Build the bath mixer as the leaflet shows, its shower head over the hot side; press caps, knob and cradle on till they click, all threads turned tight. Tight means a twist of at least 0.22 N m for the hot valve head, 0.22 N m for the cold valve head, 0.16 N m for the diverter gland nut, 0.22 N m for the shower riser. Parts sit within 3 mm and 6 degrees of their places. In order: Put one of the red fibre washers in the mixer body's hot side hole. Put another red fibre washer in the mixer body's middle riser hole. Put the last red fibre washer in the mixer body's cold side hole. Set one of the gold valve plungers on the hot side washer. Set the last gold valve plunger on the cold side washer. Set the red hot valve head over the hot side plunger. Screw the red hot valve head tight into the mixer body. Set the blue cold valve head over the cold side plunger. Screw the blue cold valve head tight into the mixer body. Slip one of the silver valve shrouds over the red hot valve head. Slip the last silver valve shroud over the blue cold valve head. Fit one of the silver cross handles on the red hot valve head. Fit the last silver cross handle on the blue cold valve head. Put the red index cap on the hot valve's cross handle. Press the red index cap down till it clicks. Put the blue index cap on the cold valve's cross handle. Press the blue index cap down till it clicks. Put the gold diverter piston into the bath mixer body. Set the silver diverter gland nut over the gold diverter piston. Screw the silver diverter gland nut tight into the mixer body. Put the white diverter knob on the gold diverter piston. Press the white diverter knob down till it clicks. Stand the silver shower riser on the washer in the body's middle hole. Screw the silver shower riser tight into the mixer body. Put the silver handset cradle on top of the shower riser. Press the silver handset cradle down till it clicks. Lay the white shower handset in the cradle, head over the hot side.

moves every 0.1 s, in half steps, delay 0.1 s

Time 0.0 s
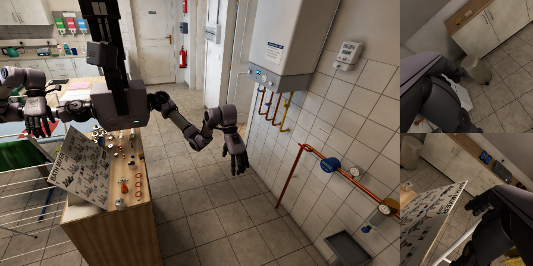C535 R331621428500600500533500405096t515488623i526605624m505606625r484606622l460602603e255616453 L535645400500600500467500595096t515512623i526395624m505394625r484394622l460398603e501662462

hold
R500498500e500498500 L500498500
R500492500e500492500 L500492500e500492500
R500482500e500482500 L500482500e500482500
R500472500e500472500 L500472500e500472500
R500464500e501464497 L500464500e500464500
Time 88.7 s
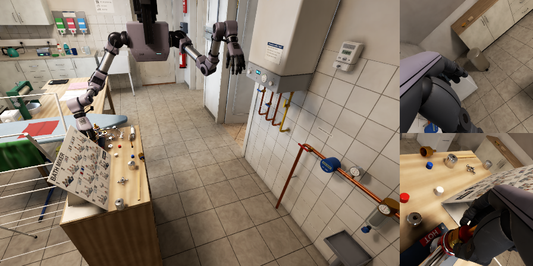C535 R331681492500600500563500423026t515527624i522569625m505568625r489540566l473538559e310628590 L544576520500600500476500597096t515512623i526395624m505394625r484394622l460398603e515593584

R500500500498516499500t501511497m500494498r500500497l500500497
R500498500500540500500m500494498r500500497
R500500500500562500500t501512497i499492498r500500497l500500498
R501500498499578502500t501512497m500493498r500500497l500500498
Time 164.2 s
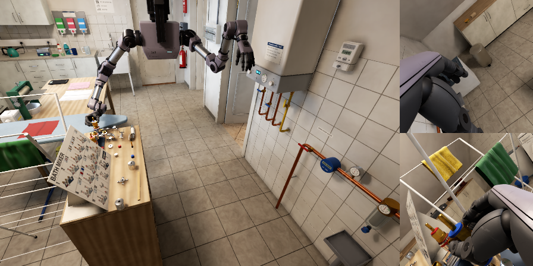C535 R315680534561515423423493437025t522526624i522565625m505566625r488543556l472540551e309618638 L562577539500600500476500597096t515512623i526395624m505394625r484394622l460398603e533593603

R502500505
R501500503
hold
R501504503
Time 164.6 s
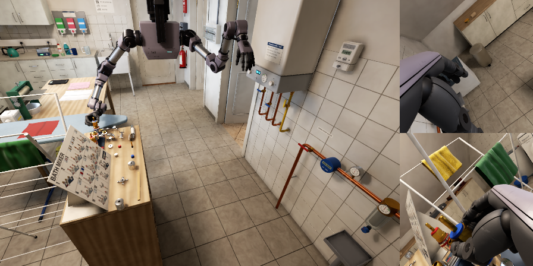C535 R315680534561516423422493437025t520526624i522565625m505567625r488543556l472540551e309617638 L562576539500600500476500597096t515512623i526395624m505394625r484394622l460398603e533593603

R502504505
R501504507
R497504505
R496504503m500488496
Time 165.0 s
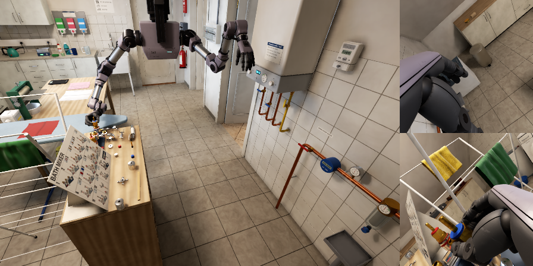C535 R315680535561516423422493437025t519526624i522565625m505568625r488543556l472540551e309617638 L562576539500600500476500597096t515512623i526395624m505394625r484394622l460398603e533593603

R496504500
R499504497
R504506497
R508504502
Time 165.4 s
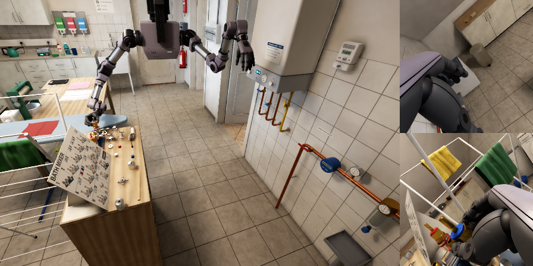C535 R315680534561517423422493437025t518526624i522565625m505568626r488543556l472540551e309617638 L562576539500600500476500597096t515512623i526395624m505394625r484394622l460398603e533593603

R506500506
R502500508
R496502507
R492502502
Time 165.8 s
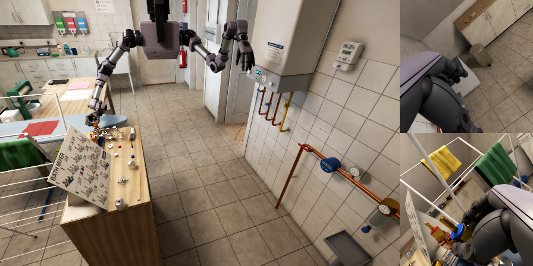C535 R315681535561517423422493437025t518526624i522565625m505568626r488543556l472540551e309617639 L562576539500600500476500597096t515512623i526395624m505394625r484394622l460398603e533593603

R493500496
R498498495
R501498498
R501500498
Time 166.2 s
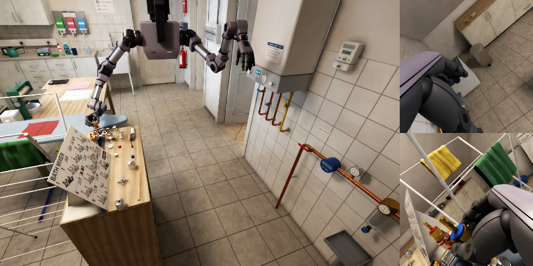C535 R315681535561517423422493437025t518526624i522565625m505567626r488543556l472540551e309617638 L562576539500600500476500597096t515512623i526395624m505394625r484394622l460398603e533593603

R500506500
hold
R500502500
hold
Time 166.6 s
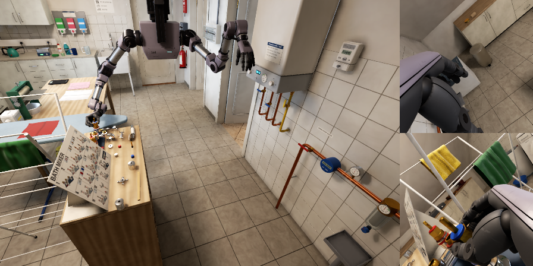C535 R315682535561517423422493437025t518526624i522565625m505567626r488543556l472540551e310618638 L562576539500600500476500597096t515512623i526395624m505394625r484394622l460398603e533593603

Rt502523492i499490497m500488495
Rt502518495i499493498m500491497
Rt500506499i500497500m500497499
R500498500t499500500i500501500m500501500
Rt499499500
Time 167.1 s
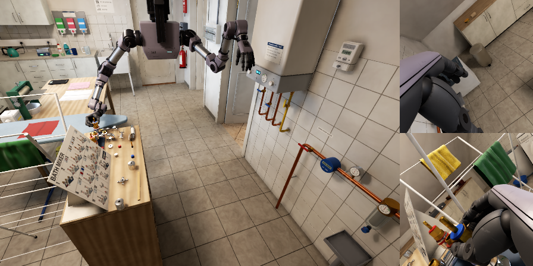C535 R315682535561517423422493437026t518525625i522565626m505567626r488543556l472540551e310618638 L562576539500600500476500597096t515512623i526395624m505394625r484394622l460398603e533593603

Rm500501500
Rt501499500i500500499
R500496500t501497500i500502500m500503500
R500474500t500493500i501508500m500506500r500499503l500499502
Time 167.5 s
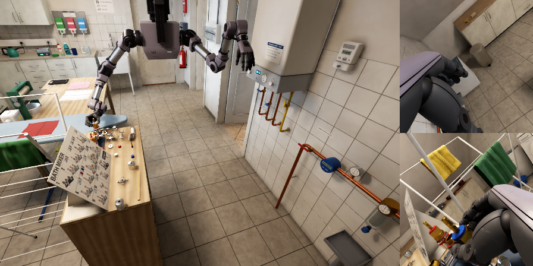C535 R315682535561517423422493437029t517524625i522567626m505568626r488543556l472540551e309618638 L562576539500600500476500597096t515512623i526395624m505394625r484394622l460398603e533593603

R500448500499500497500t498492500i501511500m500509500r500498506l500499504
R497426498498502492500t498495500i501508500r500497507l500499504
R497416494496504482500t498498500r500499505l500499505
R495426488494508462500r500500504l500499504
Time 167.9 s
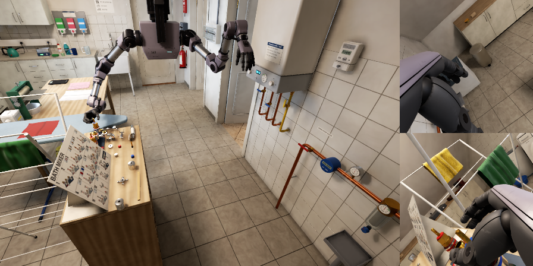C535 R315670534561514422422496438046t516516625i523577625m505577626r489540562l473539555e301608641 L562576539500600500476500597096t515512623i526395624m505394625r484394622l460398603e533593603

R494440483490514444500r500500503l500499504
R492448482488516436500
R490450481487516438500
R489452482487514438500
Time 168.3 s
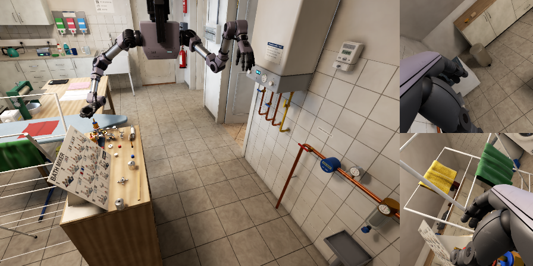C535 R313656531553486417420524445047t515516625i523577626m505578626r489540566l473538559e300606641 L562576539500600500476500597096t515512623i526395624m505394625r484394622l460398603e533593603

R489458482490514437500
R487462486490514437500
R486464488487514438500
R485470489487514438500
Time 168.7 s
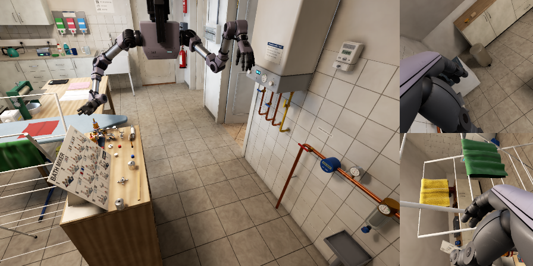C535 R310647528535462414430550449047t515516625i523577626m505578626r489540566l473538559e300606641 L562576539500600500476500597096t515512623i526395624m505394625r484394622l460398603e533593603

R483472490487514438500
R482476492487514438500
R479478493485514437500
R481482494484514438500
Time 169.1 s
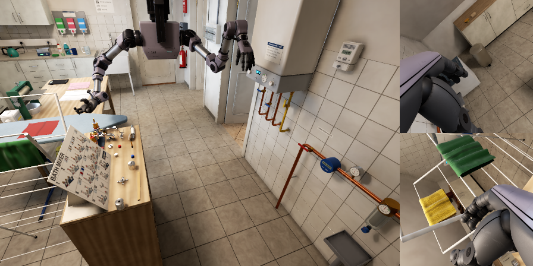C535 R305640526500443418458575449047t515516625i523577626m505578626r489540566l473538559e301607641 L562576539500600500476500597096t515512623i526395624m505394625r484394622l460398603e533593603

R482486495486514439500
R483490497487514438500
R483494497485514437500
R483498497484516438500
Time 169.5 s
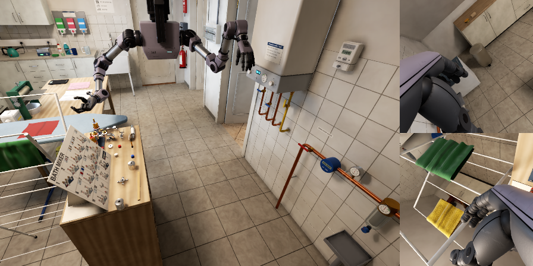C535 R300637525470442424485581444047t515516625i523577626m505578626r489540566l473538559e301608641 L562576539500600500476500597096t515512623i526395624m505394625r484394622l460398603e533593603

R485502498486516439500
R487504499486516439500
R488506500483516440500
R492510502483518440500
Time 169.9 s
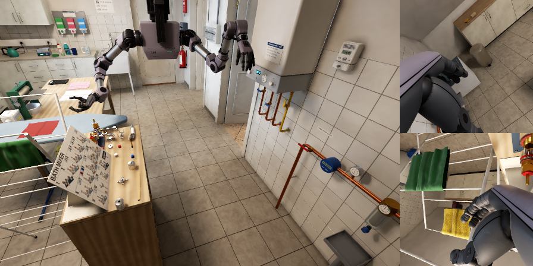C535 R295638525435458437517573434047t515516625i523577626m505578626r489540566l473538559e302609640 L562576539500600500476500597096t515512623i526395624m505394625r484394622l460398603e533593603

R495512502485518441500
R495514502486518439500
R497516501486520439500
R501520503485520441500
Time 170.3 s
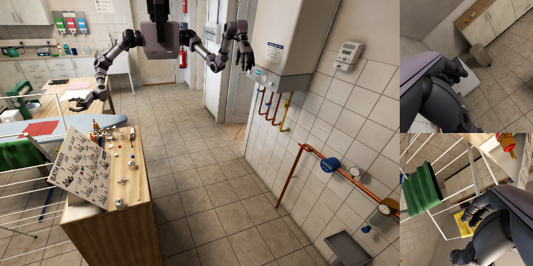C535 R293641526416482449534556424047t515516625i523577626m505578626r489540566l473538559e302609639 L562576539500600500476500597096t515512623i526395624m505394625r484394622l460398603e533593603

R504522505485522441500
R507522504488522440500
R508522502488524440500
R511522504487524442500
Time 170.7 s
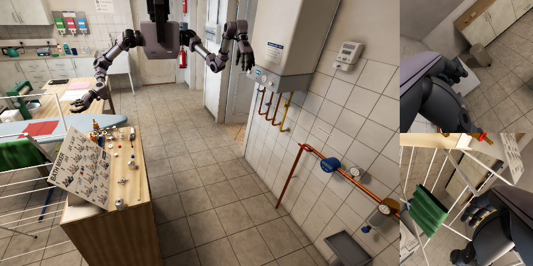C535 R294648527409521464540528413047t515516625i523577626m505578626r489540566l473538559e301608638 L562576539500600500476500597096t515512623i526395624m505394625r484394622l460398603e533593603

R516524504488526440500
R518524505489528441500
R520524505489528441500
R524522507491530442500
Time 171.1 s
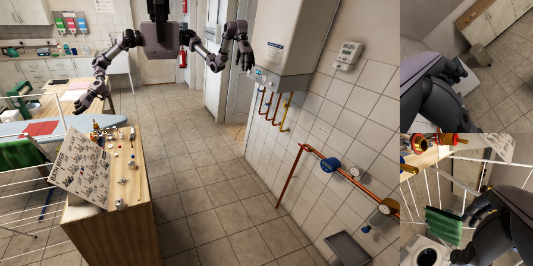C535 R297654529420556478529504404047t515516625i523577626m505578626r489540566l473538559e300606636 L562576539500600500476500597096t515512623i526395624m505394625r484394622l460398603e533593603

R526522507493530443500
R529520505495532444500
R530522508497534443500
R534520510497534443500
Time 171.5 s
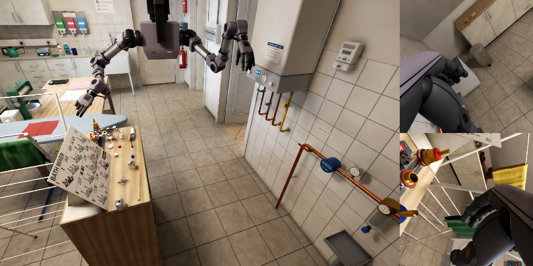C535 R304660530446584490505491401047t515516625i523577626m505578626r489540566l473538559e298604634 L562576539500600500476500597096t515512623i526395624m505394625r484394622l460398603e533593603

R534518510498534446500
R535516508500536447500
R535516508501534450500
R528514507500528459500
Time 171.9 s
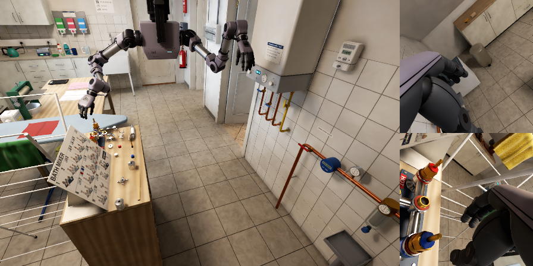C535 R312664533477597498480493402047t515516625i523577626m505578626r489540566l473538559e296600632 L562576539500600500476500597096t515512623i526395624m505394625r484394622l460398603e533593603

R519510506502520469500
R511504504500510484500
hold
hold
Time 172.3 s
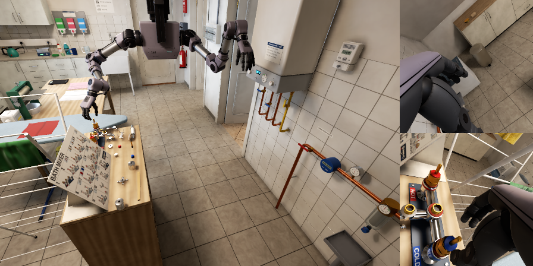C535 R317666534499600500464500407047t515516625i523577626m505578626r489540566l473538559e294596631 L562576539500600500476500597096t515512623i526395624m505394625r484394622l460398603e533593603

R499500497500500500500
hold
R500500500
hold
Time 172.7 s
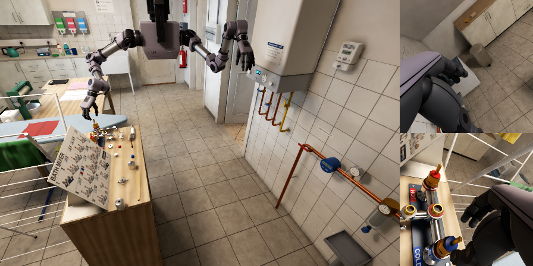C535 R317666534500600500464500407047t515516625i523577626m505578626r489540566l473538559e294597631 L562576539500600500476500597096t515512623i526395624m505394625r484394622l460398603e533593603

hold
R500518500
R500538500
R502550501
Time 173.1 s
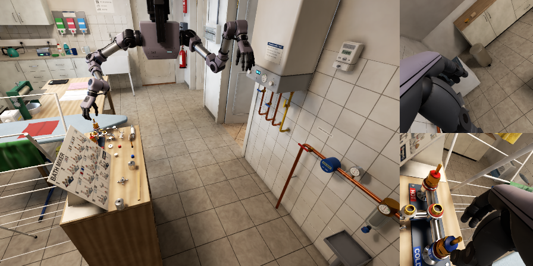C535 R317669534500600500464500407047t515516625i523577626m505578626r489540566l473538559e298604633 L561576539500600500476500597096t515512623i526395624m505394625r484394622l460398603e533593603

R500550500500500500500
R500546500
R502540501
R501522498
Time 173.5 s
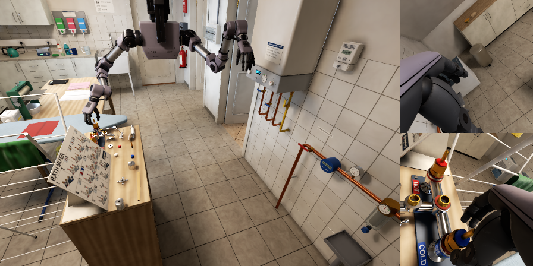C535 R317679534500600500464500407047t515516625i523577626m505578626r489540566l473538559e307616636 L562576539500600500476500597096t515512623i526395624m505394625r484394622l460398603e533593603

R500508500
hold
R500500500
R499500497
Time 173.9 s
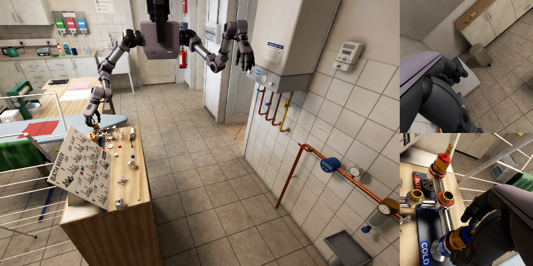C535 R317681534500600500464500407047t515516625i523577626m505578626r489540566l473538559e308617636 L562576539500600500476500597096t515512623i526395624m505394625r484394622l460398603e533593603

R491500491503500499500
R487502481504500497500
R495502476505500498500
R509502475506500497500
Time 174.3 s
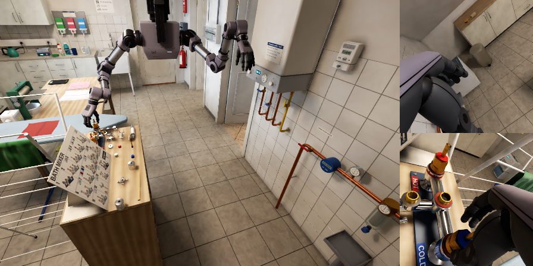C535 R316681531501600503464503407049t515513625i523577626m505578626r489540566l473538559e309618633 L562577539500600500476500597096t515512623i526395624m505394625r484394622l460398603e533593603

R510502474508500498500
R505502471508500498500t500504500
R498502471506500497500t500507499m500499499
R488500473505500498500t500510499
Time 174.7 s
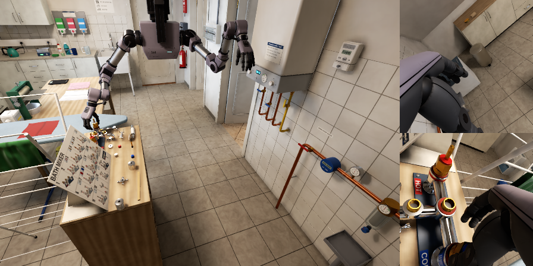C535 R317682527503600508464508407053t515509625i523577626m505578626r489540566l473538559e313621628 L562576539500600500476500597096t515512623i526395624m505394625r484394622l460398603e533593603

R478500478507500499500t499511499
R471500486507498499500t497512499
R467500498505498498500t494509499
R467502509t492505499
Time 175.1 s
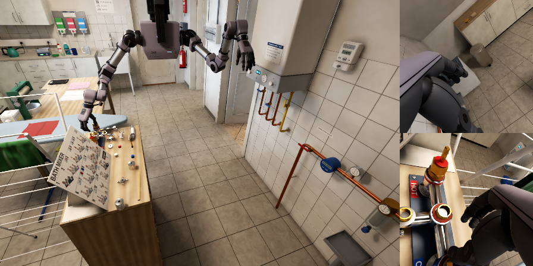C535 R314682522505599512465513407039t519523624i523577626m505577625r489540566l473538559e314621621 L562576539500600500476500597096t515512623i526395624m505394625r484394622l460398603e533593603

R475504520t492499500
R483504527t494495501
R492504530t496491501
R501504531t498489501
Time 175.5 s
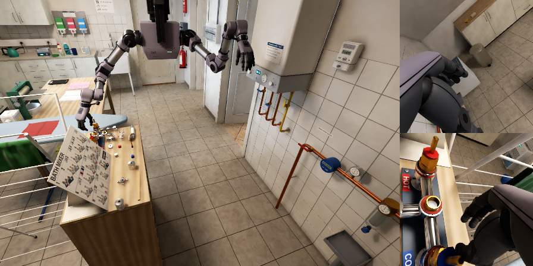C535 R309682526505599513465514407036t512526623i523577626m505577625r489540566l473538559e309616624 L561576539500600500476500597096t515512623i526395624m505394625r484394622l460398603e533593603

R513504526t500488501
R522502522t502488501
R527502513t504490501
R529502502t506494501
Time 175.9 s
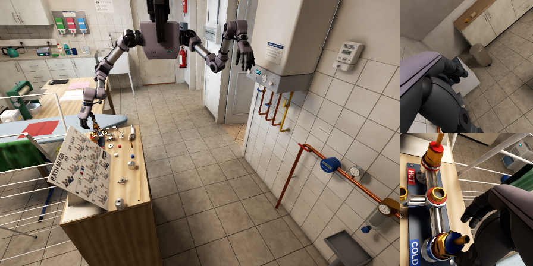C535 R312682531505599513465514407049t510513624i523577626m505577625r489540566l473538559e308616628 L561577539500600500476500597096t515512623i526395624m505394625r484394622l460398603e533593603

R527500492t506498501
R522500485t506502501
R513500480t503503500
R507500476t502505500
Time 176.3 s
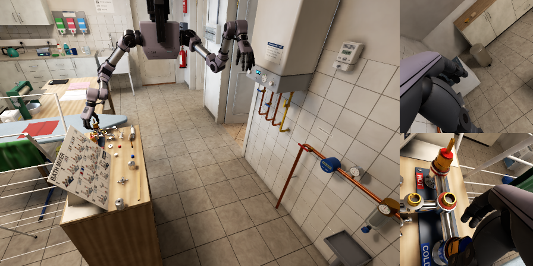C535 R317682529505599513465514407053t516509625i523577626m505577625r489540566l473538559e311619627 L562576539500600500476500597096t515512623i526395624m505394625r484394622l460398603e533593603

R499500474t501507500
R489498475t500509499
R480498482t499510499
R472498489t497511499
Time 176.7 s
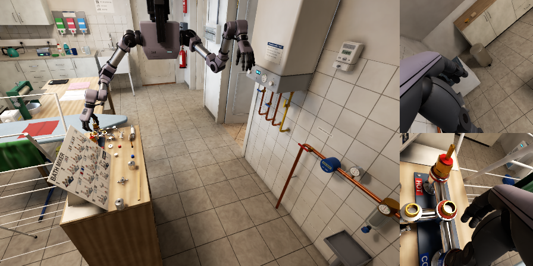C535 R316682524506599513465514407050t520512625i523577626m505577625r489540566l473538559e315622622 L562576539500600500476500597096t515512623i526395624m505394625r484394622l460398603e533593603

R469500498t495509499
R467500509t492506499
R472502521t491501500
R480506528t492495501
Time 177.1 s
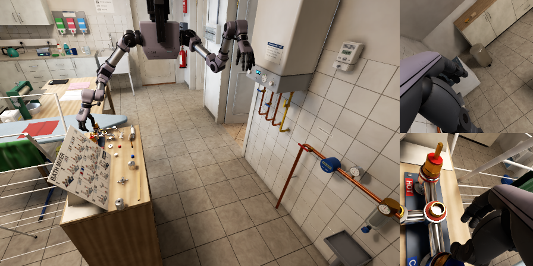C535 R311682524505599512465513407035t517527623i523577626m505577625r489540566l473538559e311619622 L562576539500600500476500597096t515512623i526395624m505394625r484394622l460398603e533593603

R491506532t493491501
R503506531t496488501
R512504527t499487501
R521504521t502488501
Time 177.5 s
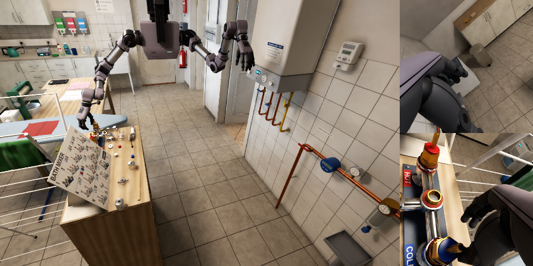C535 R310682529505599513465514407042t509520623i523577626m505577625r489540566l473538559e307616627 L561577539500600500476500597096t515512623i526395624m505394625r484394622l460398603e533593603

R525502512t504490501
R530500503t505494501
R526500494t506497501
R522500485t506501501
